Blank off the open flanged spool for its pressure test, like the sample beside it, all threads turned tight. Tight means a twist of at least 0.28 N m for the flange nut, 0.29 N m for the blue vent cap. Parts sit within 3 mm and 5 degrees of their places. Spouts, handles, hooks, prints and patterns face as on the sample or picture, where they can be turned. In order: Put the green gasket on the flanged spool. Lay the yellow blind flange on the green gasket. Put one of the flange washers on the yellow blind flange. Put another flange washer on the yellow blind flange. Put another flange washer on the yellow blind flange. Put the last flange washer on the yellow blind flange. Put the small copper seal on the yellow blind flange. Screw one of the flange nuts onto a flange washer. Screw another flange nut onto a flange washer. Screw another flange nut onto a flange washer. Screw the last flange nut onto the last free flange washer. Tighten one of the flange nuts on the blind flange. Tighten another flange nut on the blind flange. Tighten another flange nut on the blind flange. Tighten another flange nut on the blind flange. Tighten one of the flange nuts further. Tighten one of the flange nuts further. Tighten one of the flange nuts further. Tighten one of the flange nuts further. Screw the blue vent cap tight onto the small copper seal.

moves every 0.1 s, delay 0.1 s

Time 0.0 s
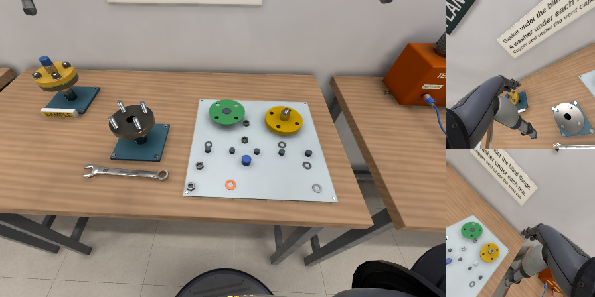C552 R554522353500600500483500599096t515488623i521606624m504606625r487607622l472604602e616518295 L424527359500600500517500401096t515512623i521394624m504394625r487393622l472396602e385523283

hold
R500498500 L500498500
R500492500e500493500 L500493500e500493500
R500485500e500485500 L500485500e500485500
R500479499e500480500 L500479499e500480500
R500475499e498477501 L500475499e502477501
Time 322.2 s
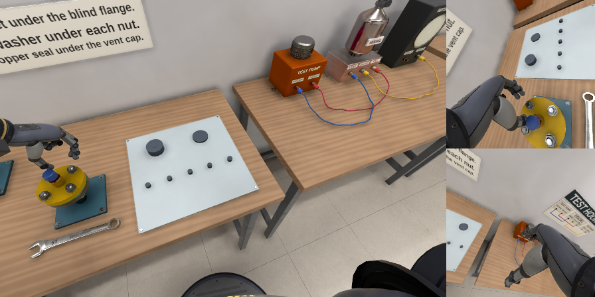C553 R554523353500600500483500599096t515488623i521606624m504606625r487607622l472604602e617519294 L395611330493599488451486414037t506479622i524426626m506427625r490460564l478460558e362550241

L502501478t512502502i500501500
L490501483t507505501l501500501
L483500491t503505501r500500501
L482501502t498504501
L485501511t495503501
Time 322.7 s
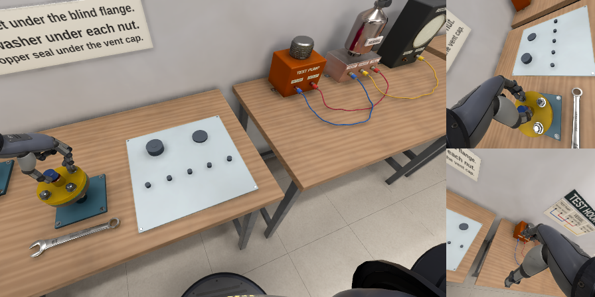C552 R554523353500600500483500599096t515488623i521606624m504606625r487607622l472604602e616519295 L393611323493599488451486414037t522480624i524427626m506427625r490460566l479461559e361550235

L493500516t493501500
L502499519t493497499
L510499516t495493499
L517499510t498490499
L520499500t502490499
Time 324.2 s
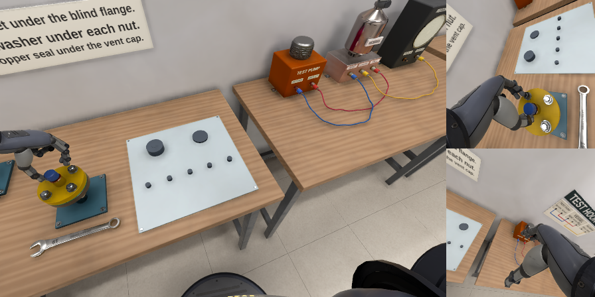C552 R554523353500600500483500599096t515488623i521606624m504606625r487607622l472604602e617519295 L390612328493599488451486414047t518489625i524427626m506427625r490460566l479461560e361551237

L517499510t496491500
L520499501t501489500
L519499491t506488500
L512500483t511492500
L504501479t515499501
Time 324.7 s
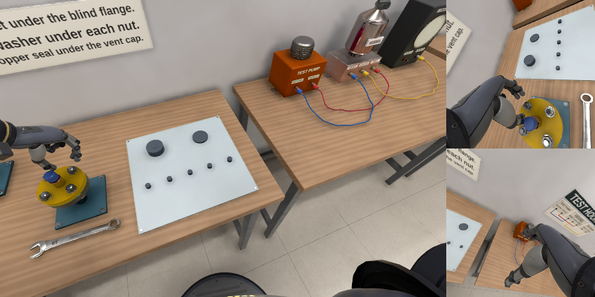C553 R554524353500600500483500599096t515488623i521606624m504606625r487607622l472604602e617519294 L397612329493599488451486414032t504474623i524427626m506427625r490460566l479461560e362550240

L492501482t512506502
L483501489t507511502
R497499500 L480501499t502512502
L482502509t496512501
R499501501 L490501517t494509501
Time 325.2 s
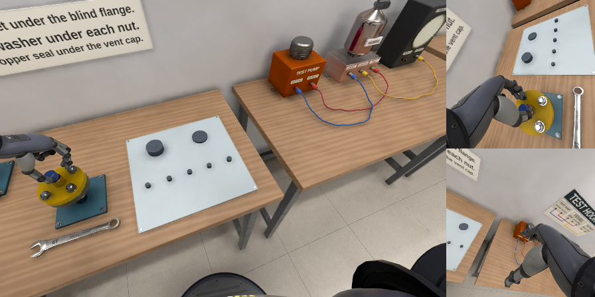C552 R554524353500600500483500599096t515488623i521606624m504606625r487607622l472604602e616519295 L391612324494599488451486414038t526480624i524427626m506427625r490460566l479461560e361551235

L500500520t493503500
L510500516t492496500
L518499510t493490499
L521499501t497486499
L520499493t505484500
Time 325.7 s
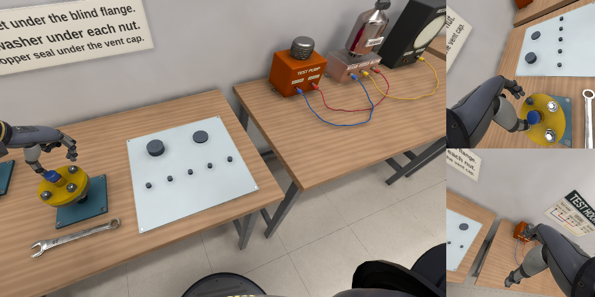C552 R554524353500600500483500599096t515488623i521606624m504606625r487607622l472604602e617519295 L394613331493599488451486414050t505492624i524427626m506427625r490460566l479461560e362551241

L514499485t512486501
L506500480t516492501
L497500480t520499502
L486501485t516509503
R498498498 L481501496t509516504
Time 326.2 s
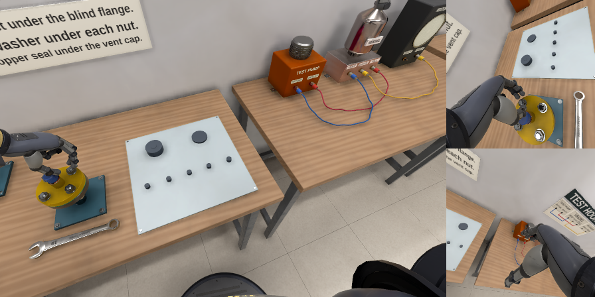C552 R554524353500600500483500599096t515488623i521606624m504606625r487607622l472604602e616519295 L395612324493599488451486414021t518463621i524427626m506427625r490460566l479461560e360551236

L480502507t501519504
R496500502 L487503515t494519503
Re499500500 L495503519t489515502e501497517
R499501502 L505503518t487506501
L513502513t485496501
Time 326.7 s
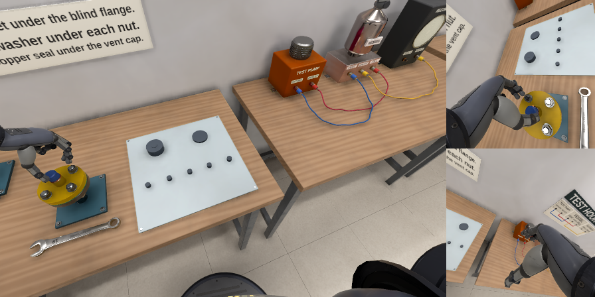C552 R553523353500600500483500599096t515488623i521606624m504606625r487607622l472604602e616519296 L391612329494599487452486414053t531495624i524427626m506427625r490460566l479461560e361550239

L516502503t484487501
L515501495t485478500
L510501490t488472499
R501501502 L503502487t493470498
L493502489t497471498
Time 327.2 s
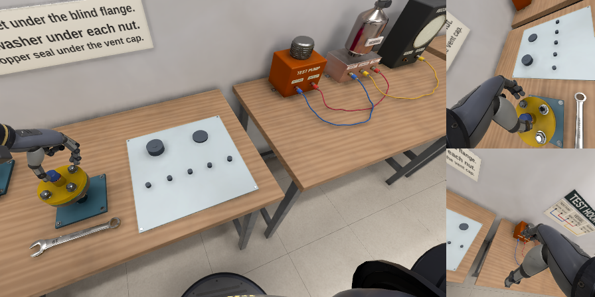C552 R554523353500600500483500599096t515488623i521606624m504606625r487607622l472604602e616519295 L397612326493599487452485414052t511494624i524427626m506427625r490460566l479461560e361550239

R499500502 L486502493t501474497
L489503498t501479497
Lt500484497
Lt498488498
Lt497489498
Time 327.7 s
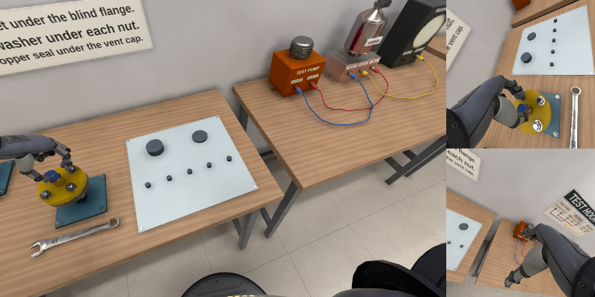C552 R554523353500600500483500599096t515488623i521606624m504606625r487607622l472604602e616519296 L393611323493599487452486414034t515476623i524427626m506427625r490460566l479461560e361550234

L498504504t497490498
L493504509t497491498
L488504514t496492499
L491505519t493492499
L498505523t491490498
L509505519
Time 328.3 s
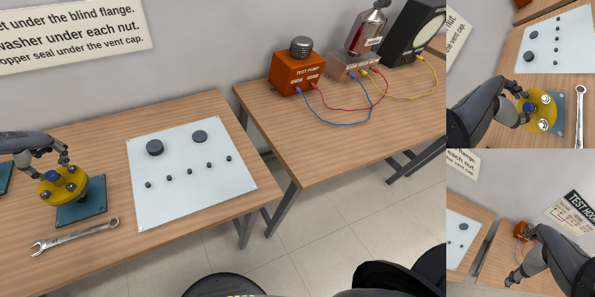C552 R554523353500600500483500599096t515488623i521606624m504606625r487607622l472604602e616519296 L390611327493599487452486414039t515481625i524427626m506427625r490460566l479461560e361550238

L517503511
L519499499t503505501
L515498489t504509502
L507499483t504509502
L498500483
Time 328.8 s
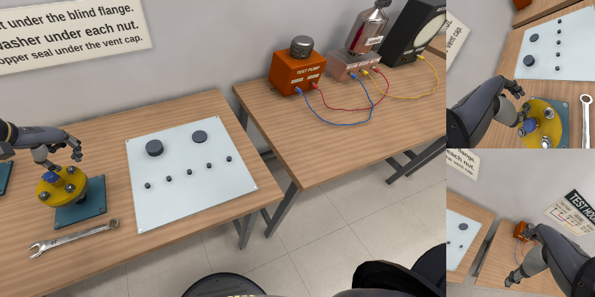C552 R554523353500600500483500599096t515488623i521606624m504606625r487607622l472604602e616519295 L397612329493599488451486414032t513474624i524427626m506427625r490460566l479461560e361550241

L489501486t501508501
L483501491t499509501
L481501500t495510501
L481501509t492510500
L488501517t490505500
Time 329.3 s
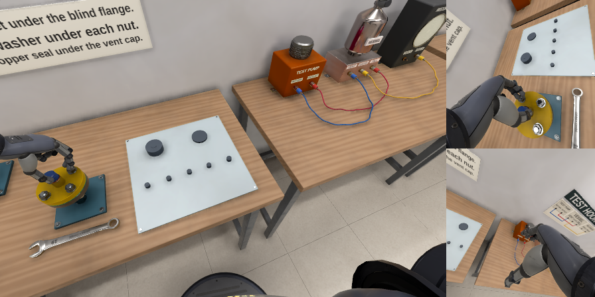C552 R554523353500600500483500599096t515488623i521606624m504606625r487607622l472604602e616519295 L392612324494599488452486414038t522480625i524427626m506427625r490460566l479461560e360551235

L499501520t493499499
L510500515t497497500e501497517
L516499508t499496500e500497512
R502500498 L518499498t502495500e500498503
L516500489t506495500
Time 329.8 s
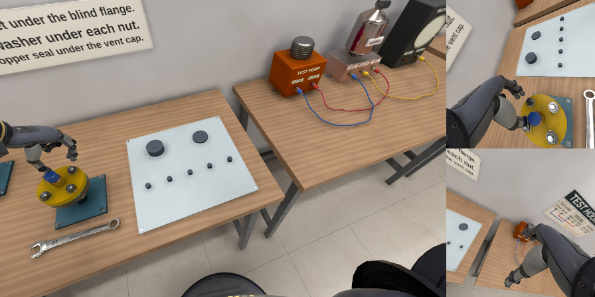C552 R554524353500600500483500599096t515488623i521606624m504606625r487607622l472604602e616519294 L393613331493599488451486414043t507485624i524427626m506427625r490460566l479461560e362550241

L510500483t511497501
L503500479t516500502
L496501479t520504503
L491501483t523510504
L487501490t524517505
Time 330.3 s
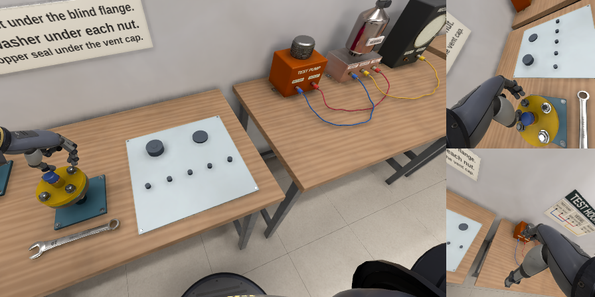C553 R554524353500600500483500599096t515488623i521606624m504606625r487607622l472604602e617519293 L395612325493599489450487414023t500465620i524427626m506427625r490460566l479461560e362550235

L486502497t522523505
R499498496 L492503504t522529505
L499503508t519532504
L509503506t516530502
L516503501t513527500
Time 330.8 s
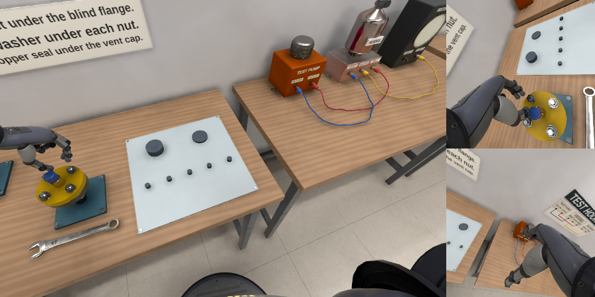C553 R554523353500600500483500599096t515488623i521606624m504606625r487607622l472604602e616519294 L390612330493599489451487414030t519472623i524427626m506427625r490460566l479461560e361550239

R502499497 L520503493t513522500
R503499496 L520502484t514517499
L514502476t519513500
L507502472t525513500
L498502473t531515501
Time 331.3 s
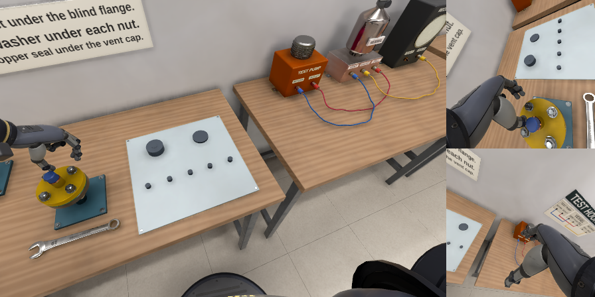C553 R554524353500600499483501599096t515488623i521606624m504606625r487607622l472604602e617519293 L396612329492599490449487415039t503481623i524427626m506427625r490460566l479461560e362550239

L491502476t532520502
L488503484t533525502
R501497493 L488504492t531531502
L494505499t527533501
L502505504t523530499
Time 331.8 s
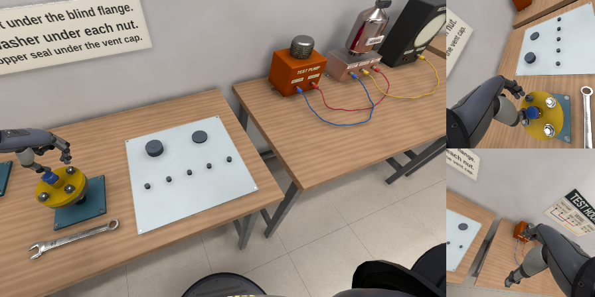C553 R554524353500600500483500599096t515488623i521606624m504606625r487607622l472604602e616519294 L390612327493599489450487414031t513473623i524427626m506427625r490460566l479461560e361550235

L512501510t516510497
Re500501500 L516500510t487487501e501496512
R502501502 L518500502t482480502
L514499493t481475501
L505500486t486475500
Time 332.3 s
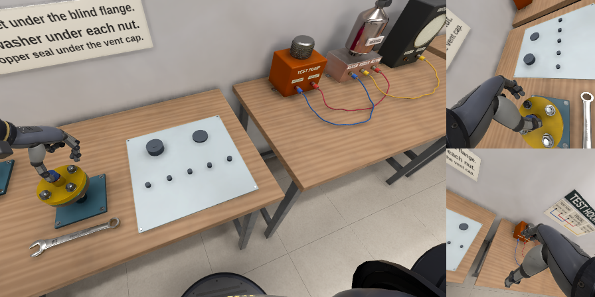C552 R554523353500600500483500599096t515488623i521606624m504606625r487607622l472604602e616519295 L396613330493599487451486414056t530498624i524427626m506427625r490460566l479461560e361549241

L497501483t489483498
L489501486t491491498
L484501490t492498499
R499500500 L487501495t491506501
L490501498t489513503
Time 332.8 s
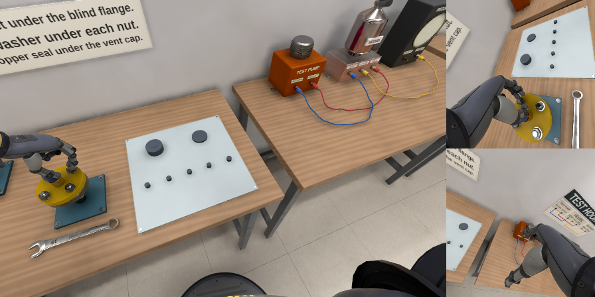C552 R554523353500600500483500599096t515488623i521606624m504606625r487607622l472604602e616519295 L395612323494599488451486414020t519462621i524427626m506427625r490460566l479461560e360550235

R495500501 Lt487518503
L491501499t486521503
R496499500 Lt485523502
Lt483524502
Lt486514499
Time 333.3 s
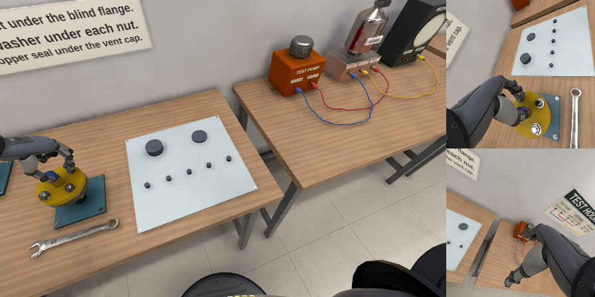C552 R554523353500600500483500599096t515488623i521606624m504606625r487607622l472604602e615519295 L393612322493599488451486414035t517477624i524427626m506427625r490460566l479461560e360550234

R500500500 L499500502t499502500
L506499504t508492500i500504499m500504500
L518499508t510486501i500504500
L520500508501500500500t508489499i500506499m500504499r500500499l500500499
L510499500503500498500t507470495i499511498m500509497r500500497l500500498
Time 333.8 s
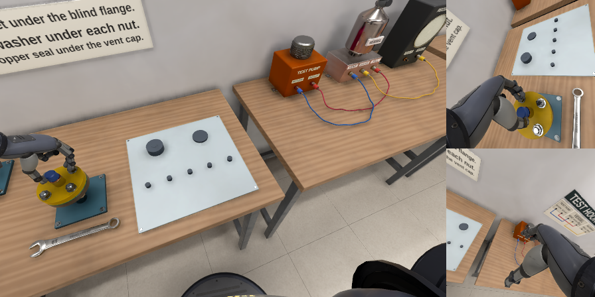C552 R554523353500600500483500599096t515488623i521606624m504606625r487607622l472604602e616519295 L396613324493599487451486414045t510490624i524430625m506430625r490460566l479461560e361550236

L496499492505500497500t505458486i498519494m499518493l500500497
L488498489506500497500t504463484i498518493m499519492r500500497
L485499490505500497500t499514504i501490502m500492503r500500502l500500502
L482501494505500497500r500500502l500500502
L483503498504500498500t497525509i501489503m501485506
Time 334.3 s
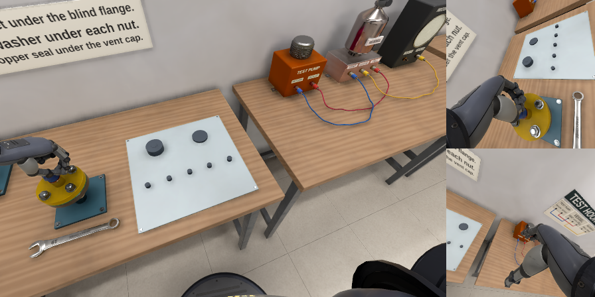C552 R554523353500600500483500599096t515488623i521606624m504606625r487607622l472604602e616519295 L394612322498600496451495413000t517451616i523442622m505445620r490460563l479461557e361550228

Lt492525507m501495502r500500501l500500501
L491504501t488520504
R495500501 L495502501
L500500500t499498499
L503499500501500500500t502494499
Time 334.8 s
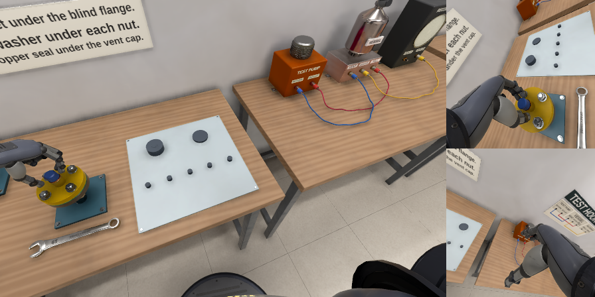C552 R554523353500600500483500599096t515488623i521606624m504606625r487607622l472604602e617519295 L390613321500600499451500413036t513482625i524432625m507431626r490460566l478461560e362551225

Lt502491499i500502500m500503500
R501500500 Lt502493500i500504500m500506500
Lt501495500i500504500
Lt501500500i500504500m500506500
Lt500501500i500504500m500506500
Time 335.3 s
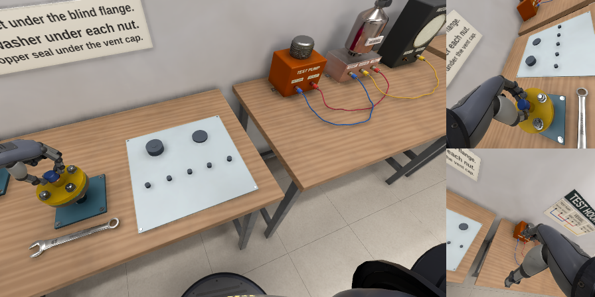C552 R554523353500600500483500599096t515488623i521606624m504606625r487607622l472604602e616519295 L390613321500600500451500413023t515474625i524435625m507436626r490460566l478461560e361551225

Li500504500m500506500
Li500505500m499500499
Li500505500
Lt500495499i500501500m500504499
Lt501488497i499504498m500508498r500499498l501500498
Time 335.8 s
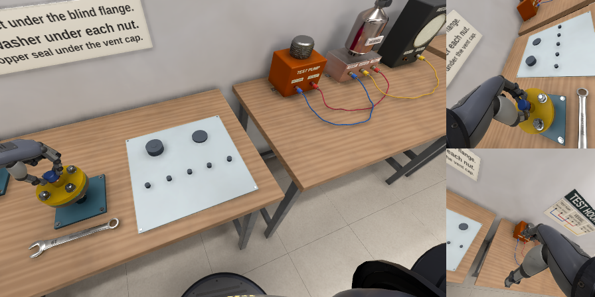C552 R554523353500600500483500599096t515488623i521606624m504606625r487607622l472604602e616519295 L390613321500600500451500413021t515475625i524439626m506438625r490460566l478461560e361551225

Lt501484496i498506497m500510497r500500497
L500500499t501483496i498508497m499510496l501500497
Lt501484496r500500497
L500500499500508500500r500500497l501500498
L500500499499518500500r500500497l501500498
L500500499499529500500t501483495i499509497m500510495r500500497l500500498
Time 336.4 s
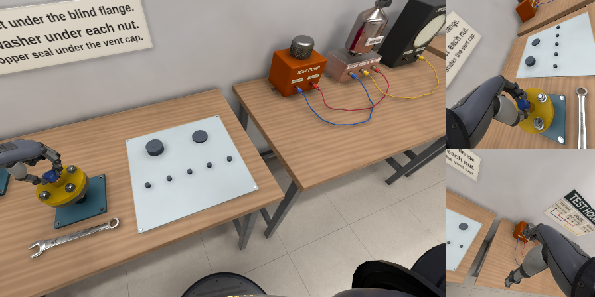C552 R554523353500600500483500599096t515488623i521606624m504606625r487607622l472604602e616519295 L390613321500600500447500415018t515473624i523439625m506440626r490460562l479461556e361551225

L500500499500538500500t501481495i499510497m500512495l500500498
L500500499500540500500t501479493i498511496m500512494r500499497l500500498
L500500499500538500500l500499498e502499533
L500500499500536500500t501484495i498508497m499510495l500499498
L500500499500533500500t500486496m499510496r500499499
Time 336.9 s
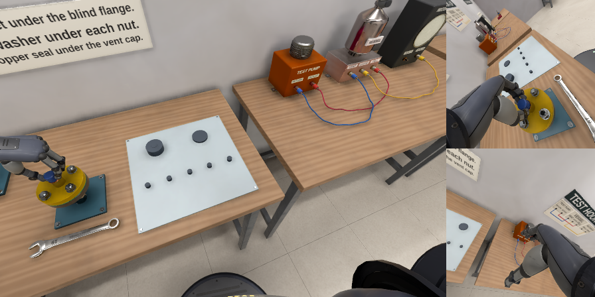C552 R554524353500600500483500599096t515488623i521606624m504606625r487607622l472604602e616519295 L390613321500600500406500465017t516472624i523439625m506440626r490460558l479460553e361552239

R500500499 L499500500500531500500l500499499
L499500500500529500500t499484496r499499499e505498526
L499500499500526501500t498482495i499510497m500510496r499499499l500499499
L499500499500524501500t497480494i499511496m500510495r499499499
L499500499500522500500t496479493i499512496m500511495r500498499
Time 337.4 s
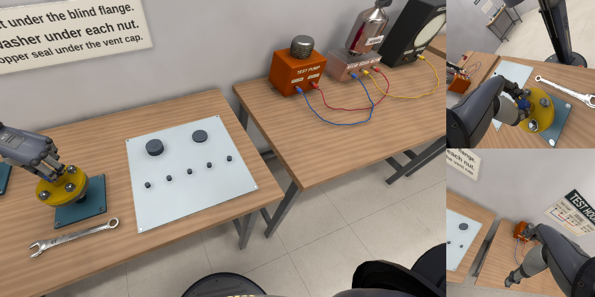C552 R554523353500600500483500599096t515488623i521606624m504606625r487607622l472604602e616519295 L390612321500600500402500522017t518472624i523438625m505441626r490458556l478459551e364551254

L499500499499520500500
L499500499499514501500m501510495r500499500
hold
Lt494481493i497513495
hold
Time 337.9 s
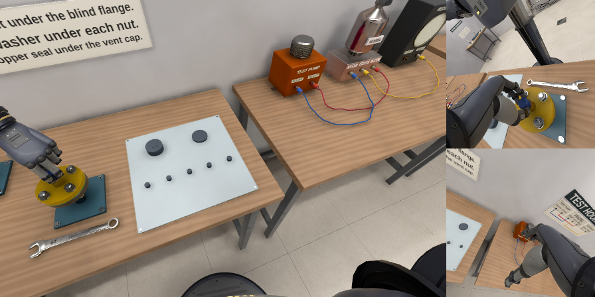C553 R554523353500600500483500599096t515488623i521606624m504606625r487607622l472604602e616518295 L390612321500600500413500549016t519471624i525438626m505443625r490457556l478458551e366551261

Lt494479493i497515495m500510495
L498500497500501500500t495473491i497517494m500512494
L498500497500503500500t495473490i497518493m500513493
L498500497500506501500t495472489i497519493m500514493
L498500497500508501500
L498500497500509501500
